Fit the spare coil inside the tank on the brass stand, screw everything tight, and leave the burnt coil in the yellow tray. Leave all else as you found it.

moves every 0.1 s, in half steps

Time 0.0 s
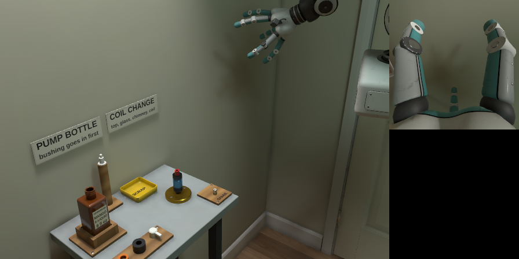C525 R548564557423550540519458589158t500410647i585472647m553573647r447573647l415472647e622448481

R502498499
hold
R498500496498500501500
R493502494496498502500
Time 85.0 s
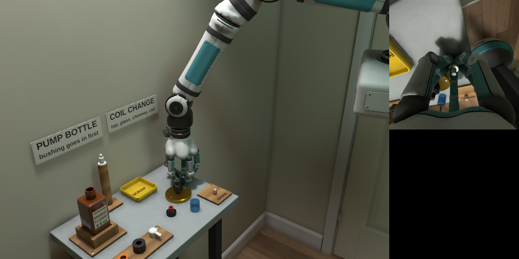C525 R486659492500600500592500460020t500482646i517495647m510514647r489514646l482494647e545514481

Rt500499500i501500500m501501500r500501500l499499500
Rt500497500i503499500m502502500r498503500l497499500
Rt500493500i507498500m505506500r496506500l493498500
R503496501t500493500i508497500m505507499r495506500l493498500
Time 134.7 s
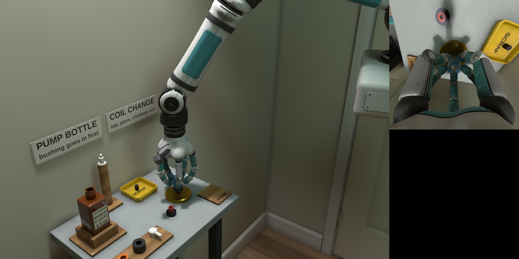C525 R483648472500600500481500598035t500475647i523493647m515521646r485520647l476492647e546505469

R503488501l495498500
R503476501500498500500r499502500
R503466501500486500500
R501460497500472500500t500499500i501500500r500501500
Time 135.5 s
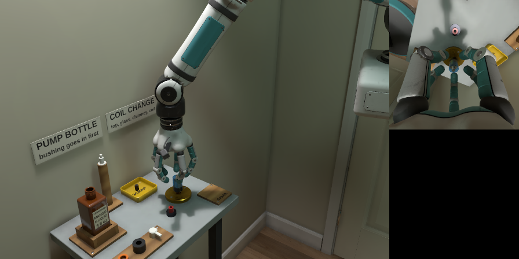C525 R481639462500600500450500587045t500469647i529491647m518525646r482525647l471491647e549499463

R490532432499462498500
R495554454498462501500
R499554477498462501500
R501540491498462501500
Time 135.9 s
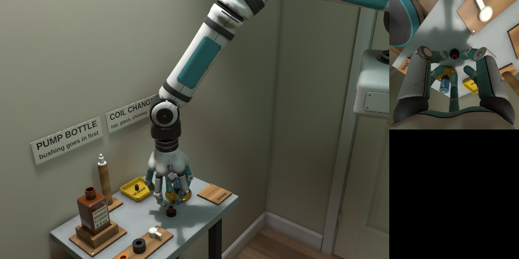C525 R479649451500600500427500568045t500469647i529491647m518525646r482525647l471491647e546509457

R502520499498474501500
R503504501
R503498501
hold
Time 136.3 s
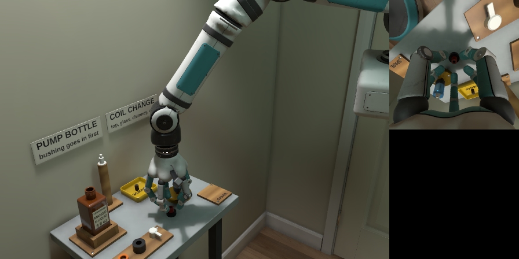C525 R479652451500600499420501559045t500469647i529491647m518525646r482525647l471491647e545511457

R503500501t500501500i499500500r501499500l501500500
R503512501t500502499i498501499m499499500r501498499l503501499
R503530501501500502500t500505498i493502497m496495498r504494497l507502497
R503534501t500502500i498500500m499499500r501498500l502501500
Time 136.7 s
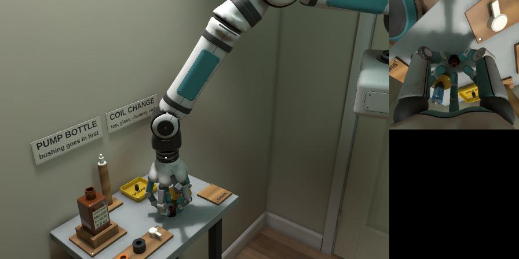C525 R479656451500600500420500559038t500472645i525492645m516522645r484522645l475492645e544514457

R503530501t500503501i497501501m498497501r502498501l502501501
R503516501t500502501l502501501
Rt500504501i497501501m498497501r502497501l504501501
Rt500505500i495501500m497496500r503496500l505501500
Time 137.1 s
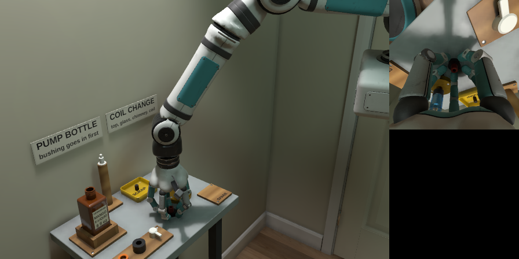C525 R479660451500600500420500559034t500476647i524492647m515520647r486520647l477493647e543517457

Rt500505500i495502500m497495500r503496500l505501500
Rt500506500i495502500m497495500r503495500l505502500
Rt500505500i495502500m497495500r503496500l505502500
Rt500505500i499500500m498497500r503495500l501500500
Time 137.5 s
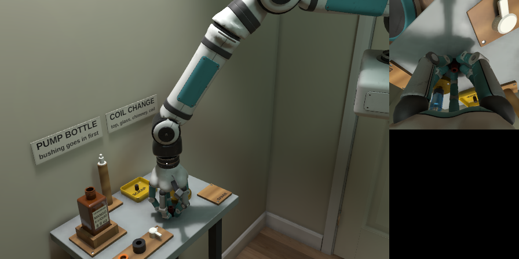C525 R479659451500600500420500559024t500481647i520494648m512517648r488516648l481494648e543517457

Rt500503498i495501497m497496497r503496497l505502497
Rt500506496i490503494m494492494r505493494l509503494
R503488501t500509494i486505492m492489492r508489492l514505492
R503470501i487504493r508490493l513504493
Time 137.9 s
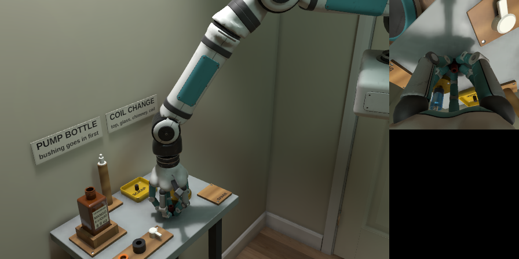C525 R479658451500600500420500559022t500482646i519494646m511515646r489515646l482494646e544517457

R502444504500488500500t500508496
R504424509500472500500
R508414529500462500500i488504494
R514420553502460499500
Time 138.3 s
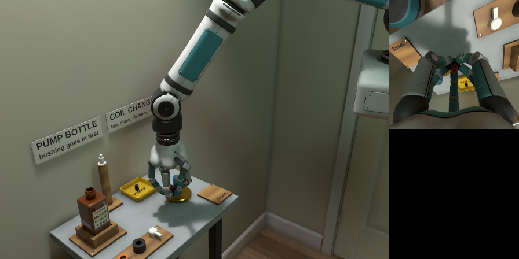C525 R480642455499600500409499541021t500482646i519494646m511515646r489515646l482494646e547504459

R515446576500462500500
R518478586499462498500
R515504570500462500500
R510516544502460499500
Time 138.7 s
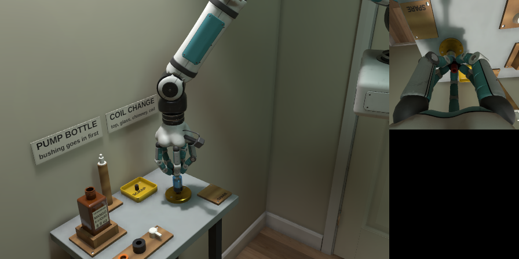C525 R483639471499600499401500512021t500482646i519494646m511515646r489515646l482494646e550498468

R506512519502440499500
R502502506500414500500
R503498501501400502500
R503498501501396502500
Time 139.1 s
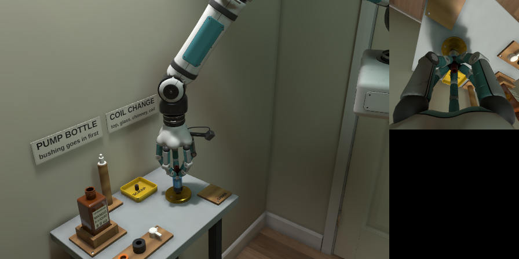C525 R483640472500600500414500449021t500482646i519494646m511515646r489515646l482494646e549499469

R503496501500396500500
R503496501502396499500r508491495l512502494
R503498501500396500500
R503498501500396500500
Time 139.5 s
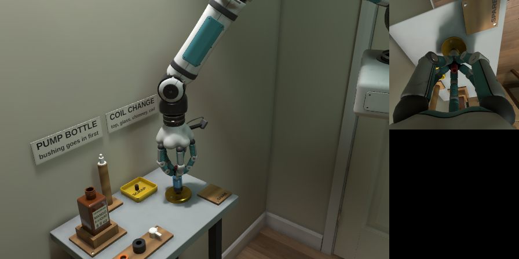C525 R483640472500600500476500403021t500482646i519494646m511515646r489515646l482494646e549499469

R503498501500396500500
R503498501500396500500
R503498501500396500500
R503498501500396500500
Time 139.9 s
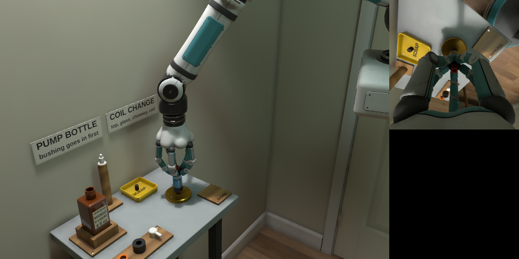C525 R483640472500600500552500415021t500482646i519494646m511515646r489515647l482494646e549499469

R503496501501396502500
R503496501501396502500
R503498501500406500500
R503498501500446500500
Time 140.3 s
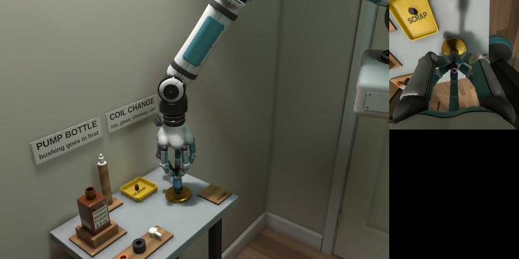C525 R483640472500600500595500470021t500482646i519494646m511515646r489515647l482494646e549499469

R503498501500482500500
Ri487503494m492491494r508491494l512503494
hold
hold
R503502501
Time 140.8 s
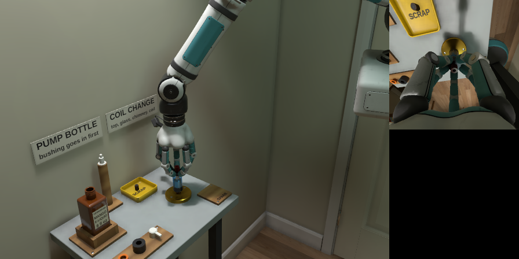C525 R483640472500600500596500473021t500482646i518494647m511515646r489515646l482494646e549499469

R503508501
R502508499
R502506499
R503506501
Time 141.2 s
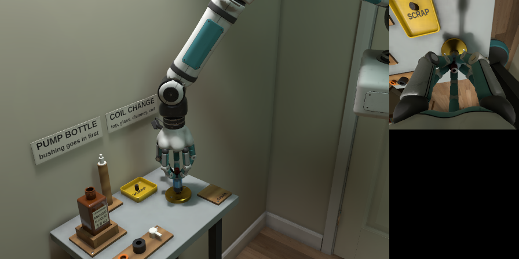C525 R483642472500600500596500473021t500482646i518494647m511515646r489515646l482494646e548500469

R503504503
R503500501
hold
hold
R503500501498544501500
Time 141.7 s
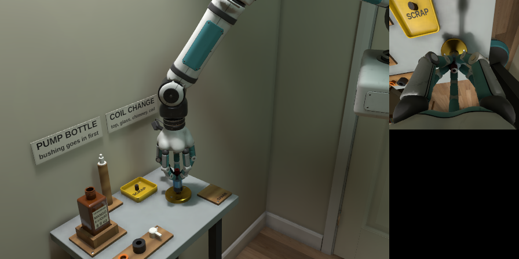C525 R483643472500600500596500473021t500482646i518494647m511516646r489515646l482494646e548501469

R503500501498588501500
R503500501500604500500
R503500501500606500500
R503500501500606500500
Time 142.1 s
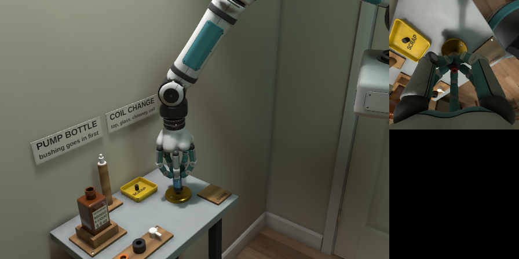C525 R483643472500600500554500416021t500482646i518494647m511515646r489515646l482494646e548501469

R503500501500606500500
R503500501500604500500
R503500501500604500500
R503500501498606501500
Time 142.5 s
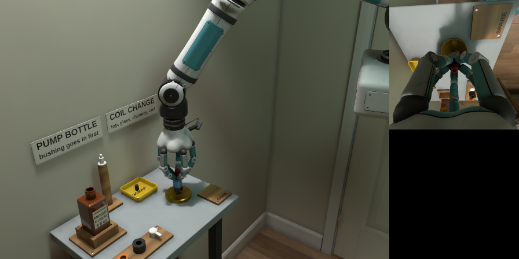C525 R483643472500600500479500402021t500482646i518494647m511515646r489515646l482494646e548501469

R503500501498606501500
R503500501500606500500
R501500502500606500500
R501500502500606500500
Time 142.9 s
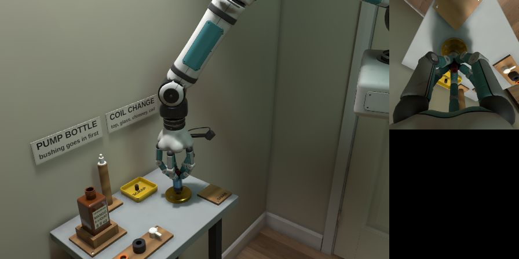C525 R483643472500600500415500447021t500482646i518494647m511515646r489515646l482494646e548501469

R503500501500606500500
R503500501500606500500
R501500502498606501500
R501500502498606501500
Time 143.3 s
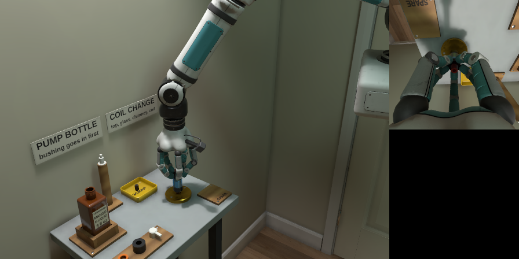C525 R483643472500600500403500523021t500482646i518493647m511515646r489515646l482494646e548501469

R501500502500606500500
R501500502500604500500
R503500501501604502500
R501500502500606500500
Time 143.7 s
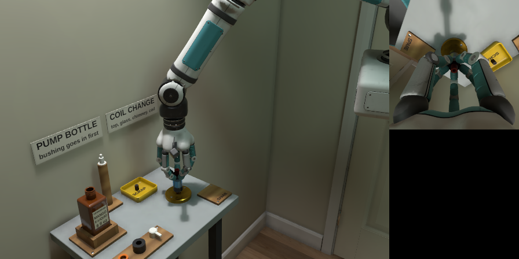C525 R483643472500600500448500585021t500482646i518493647m511515646r489515646l482494646e548501469

R501500502500606500500
R501500502500606500500
R501500502500606500500i488505493m492492495l512502494
R501500502500606500500
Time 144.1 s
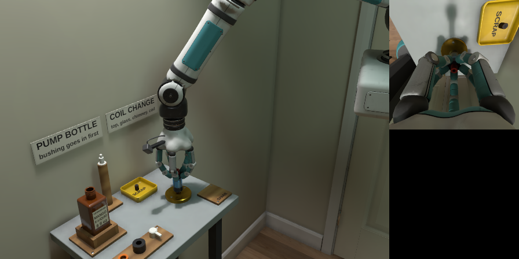C525 R483643472500600500525500597021t500482646i518494646m511515646r489515646l482494646e548501469

R503498501501606502500
R503498501501604502500
R503500501500604500500
R503500501500604500500
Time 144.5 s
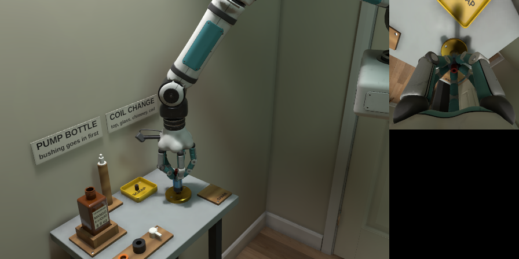C525 R483643472500600500586500550021t500482646i518494646m511516646r489515646l482493646e548501469

R503498501500578500500
R503498501500534500500
R503500501500508500500
hold
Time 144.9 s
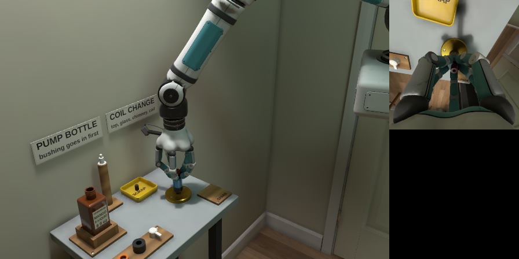C525 R483643472500600500599500517021t500482646i518494646m511516646r489515646l482493646e548501469

Ri488503494m493492495
Rt500504498i494501497m497496497r504496497l506501497
Rt500499500i500501500m500500501r500500501l500500501
Ri501500500m500501500r500501500l499500500
Rt500499500m500501500r500501500
R503500501500472500500i501500499m500501499r500501499l499499499
R503500501500428500500t500498500i501499500m501501500r499501500l499499500
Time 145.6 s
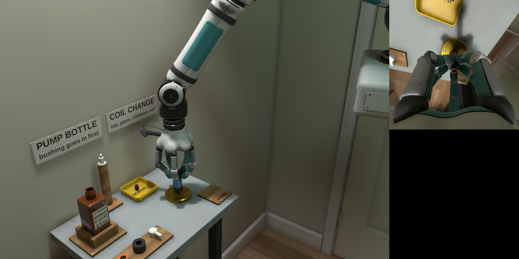C525 R483643472500600500595500533026t500480647i520494646m512517647r487517647l480493646e548501469

R503498501500402500500t500495500i505498500m503504500r497504500l495498500
R503498501500396500500t500494499i504498500m503503500r497504499l496499500
R503498501500396500500t500496500i503499500r498503500
R503498501500396500500r500501500
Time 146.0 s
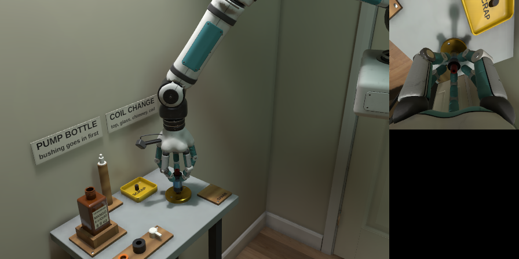C525 R483643472500600500544500590035t500474646i524492646m514520647r485521646l476492646e548501469

R503498501498396501500
R503498501498396501500t500501500
R503498501500396500500
R503498501500396500500
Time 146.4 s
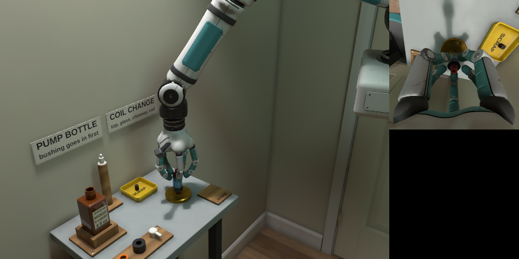C525 R483643472500600500466500594035t500475646i524492646m515520647r485520647l476492646e548501469

R503498501500396500500
R503498501500396500500
R503498501500396500500
R503498501500396500500
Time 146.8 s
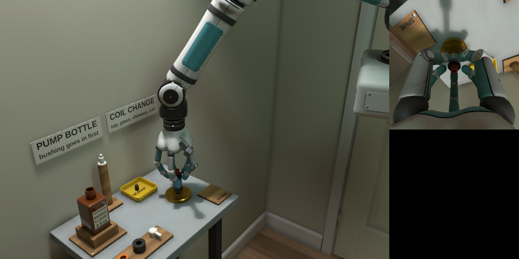C525 R483643472500600500409500542034t500475646i524492646m515520647r485520646l476492646e548502469

R503498501500396500500
R503498501498396501500
R503498501498396501500
R503498501501396502500
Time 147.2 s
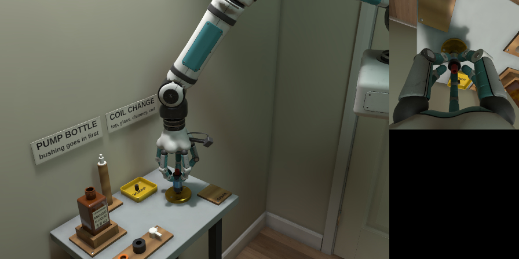C525 R483643472500600500406500465034t500475646i524492646m515520647r485520646l476492646e548502469

R502498499501396502500
R502498499500396500500
R503498501500396500500
R503498501500396500500
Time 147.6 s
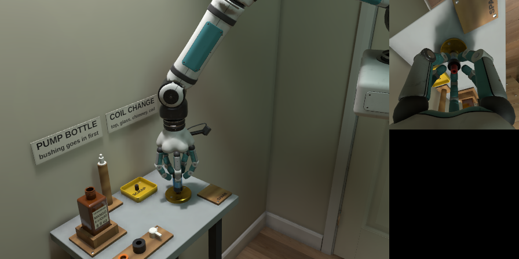C525 R483643472500600500460500409034t500475646i524492646m515520647r485520646l476492646e548502469

R503498501500396500500
R503498501501396502500
R503498501501396502500
R503498501500396500500t500503500i498501500m498497500r502498500l502501500
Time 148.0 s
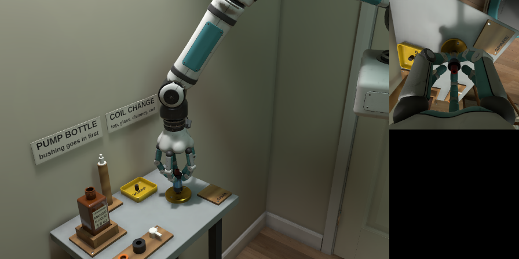C525 R483643472500600500537500407034t500475646i524492646m515520647r485520647l476492646e548502469

R503498501500396500500t500504500i496501500m497496500r503496500l504502500
R503498501500412500500t500505500m497496500l504502500
R503498501500454500500t500505500i496501500m497496500r503496500l505502500
Rt500504500i496501500m497496500r503496500l505502500
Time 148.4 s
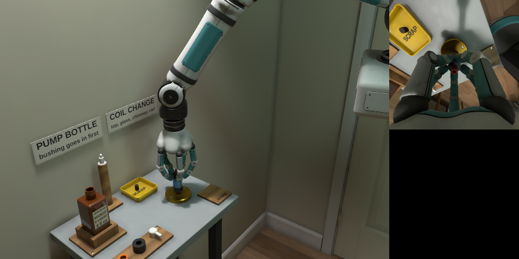C525 R483644472500600500577500436024t500480647i520493646m512517647r488517647l480494647e548502469

Rt500501500i496502500m500499500r503496500l505502500
R503498501500516500500t500502499i498501499m498497498r502498498l503501498
R503500501500556500500t500506497i493502496m494492495r505493495l508503495
R503500501500590500500t500509496i489504494m491489493r507490493l512503493
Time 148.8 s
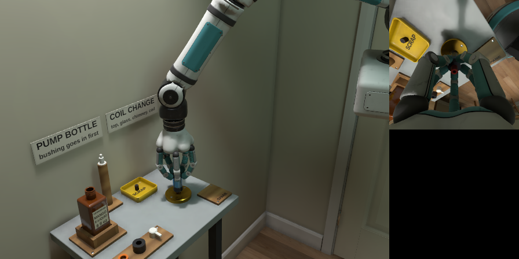C525 R483644472500600500556500417022t500481647i519494646m512516647r489516646l481494646e548502469

R503498501500604500500t500509496i489504494m491489493r507489494
R503498501500604500500t500509495i488504493m490488492r507488493l513504493
R503498501500604500500t500510494i486505492m489487491r508487492l515504492
R503498501500604500500
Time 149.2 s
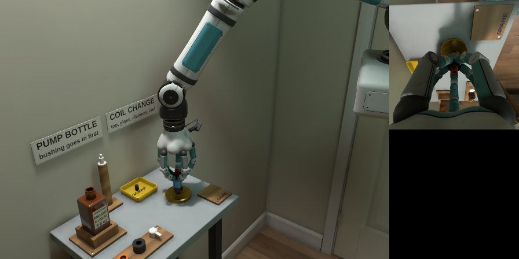C525 R483644472500600500480500402021t500482646i518494646m511515647r489515646l482494646e548502469

R503498501500604500500i487504493
R503498501500604500500t500510495
R503498501500604500500
R503498501500604500500
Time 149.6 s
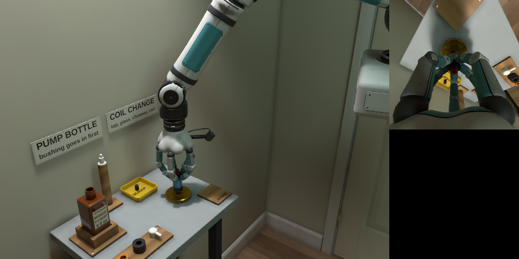C525 R483644472500600500416500445021t500482646i518494646m511515647r489515646l482494646e548502469

R503498501500604500500
R503498501500604500500
R503498501500604500500
R503498501500604500500
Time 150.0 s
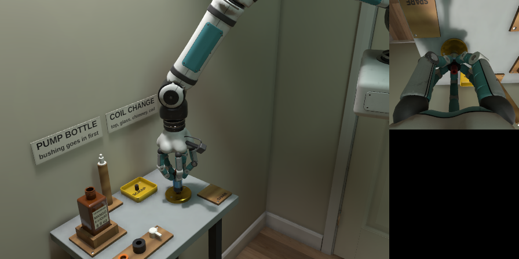C525 R483644472500600500402500521021t500482646i518494646m511515647r489515646l482494646e548502469

R503498501500606500500
R503498501500606500500
R503498501500604500500
R503498501500604500500
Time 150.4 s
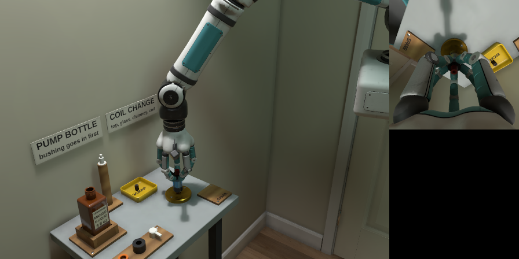C525 R483644472500600500447500585021t500482646i518494646m511515647r489515646l482494646e548502469

R503498501500604500500
R503498501501604502500
R503498501501604502500
R503498501498604501500
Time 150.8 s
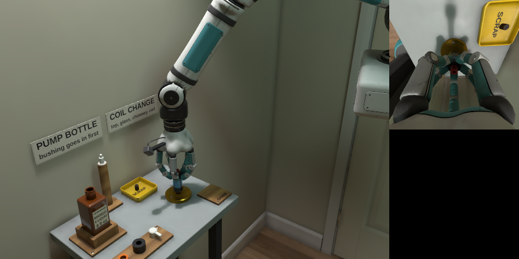C525 R483644472500600500523500597021t500482646i518494646m511515646r489515646l482494646e548502469

R503498501498604501500
R503498501500604500500i487503493m489489492r509489493l515505492
R503498501500604500500t500507496i490502495m492492494r507492495l510504494
R503498501500604500500t500502499i497501499m498498499r502498499l503501499
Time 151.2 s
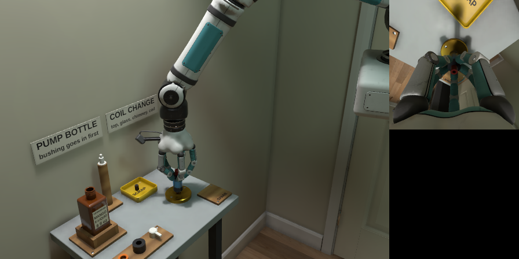C525 R483644472500600500585500552022t500481646i518494646m511515647r489515646l481494646e548502469

R503498501500598500500t500499500i501500500m501500500r499500500l500499500
R503498501500560500500r499500500l500499500
R503498501500520500500t500499500i501500500m500501500r499500500l499500500
Rr499501500l499500500
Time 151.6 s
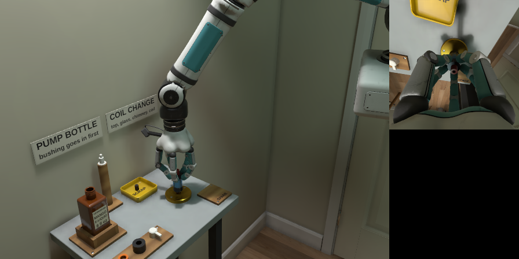C525 R483644472500600500598500517025t500479647i520493646m513516647r488516647l480493647e548502469

Rt500497499i503499499m501503499r498503499l497499499
R503498501500496500500t500496499i504499499m502504499r497504499l496498499
R503498501500460500500t500497500i503499500r498503500
R503498501501420502500t500498501
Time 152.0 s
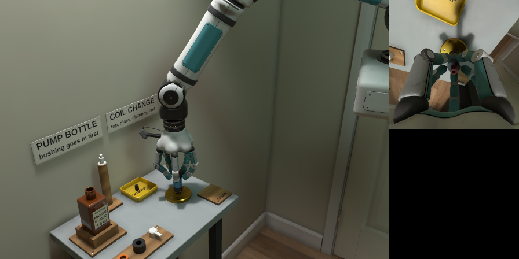C525 R483644472500600500593500538033t500476646i523492646m514520646r486519646l476492646e548502469

R503498501501400502500i501500501l499500501
R502496499500396500500
R500496500500396500500r500501500
R503498501500396500500
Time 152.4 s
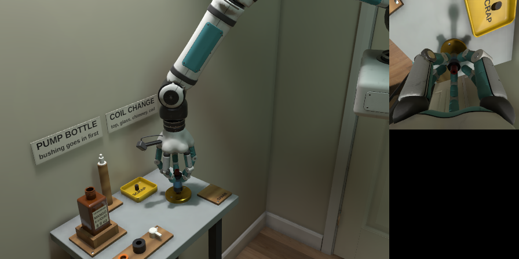C525 R483644472500600500538500592034t500475647i524492646m515520646r485520646l475492647e548502469

R503498501500396500500
R503498501500396500500
R503498501500396500500t500499500
R503498501500396500500
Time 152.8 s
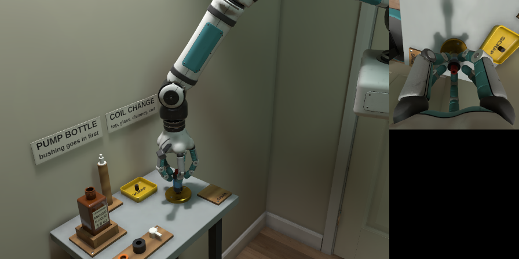C525 R483644472500600500461500592035t500475647i524492646m515520646r485521646l475492647e548502469

R503498501500396500500
R503498501500396500500
R503498501500396500500
R503498501500396500500
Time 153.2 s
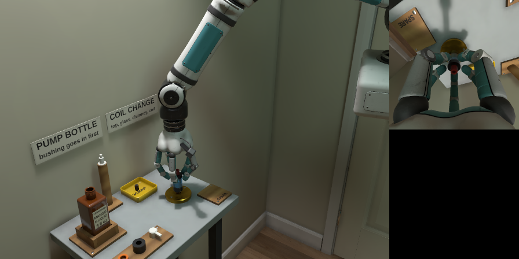C525 R483644472500600500407500537035t500474647i524492646m515520646r485521646l475492647e548502469

R503498501500396500500
R503496501500396500500
R503496501500396500500
R503498501500396500500
